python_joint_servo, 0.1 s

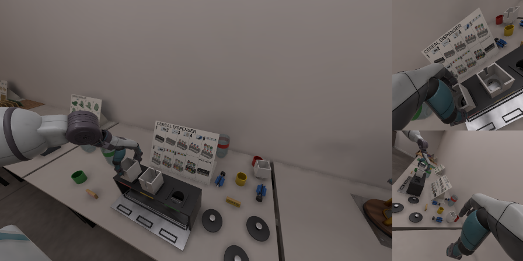R joints 126 91 -97 111 -51 57 130, 577 -421 364, 13 22 -97, 49 83 26, 60, tips 21 3 153, 21 112 154, 8 55 93. L joints 86 105 -74 135 72 -57 37, 446 466 226, -19 1 -98, -98 2 19, 62, tips 22 -15 153, 30 -97 155, 6 -97 155. Torso joints 481. Base. Camera 196 35 684, 76 33 -56, 39 -92 0
right.servo_j([2.192, 1.592, -1.699, 1.931, -0.890, 1.000, 2.271])
right.gripper.move(0.060)
right.move_thumb(0.021, 0.003, 0.153)
right.move_index(0.021, 0.112, 0.154)
right.move_middle(0.008, 0.055, 0.093)
left.servo_j([1.500, 1.824, -1.287, 2.354, 1.256, -0.987, 0.641])
left.gripper.move(0.062)
left.move_thumb(0.022, -0.015, 0.153)
left.move_index(0.030, -0.097, 0.155)
left.move_middle(0.006, -0.097, 0.155)
torso.move(0.481)
base.move(0.000, 0.000, 0.000)

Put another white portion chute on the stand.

right.servo_j([2.192, 1.593, -1.699, 1.931, -0.890, 1.000, 2.270])
right.move_thumb(0.021, 0.004, 0.153)
right.move_index(0.021, 0.113, 0.154)
right.move_middle(0.008, 0.055, 0.092)
left.servo_j([1.493, 1.815, -1.291, 2.351, 1.240, -0.990, 0.655])
left.gripper.move(0.047)
left.move_thumb(0.023, -0.034, 0.151)
left.move_index(0.030, -0.084, 0.153)
left.move_middle(0.006, -0.089, 0.153)
